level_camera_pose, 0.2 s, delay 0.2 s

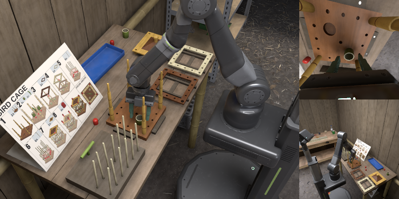R -36 1056 854, -5 97 -24, 98 0 -21, 56. Base. Camera 1081, 0 75 67, 100 0 0
R491764463495597476598500479056 B500500500

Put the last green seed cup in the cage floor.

R491741463
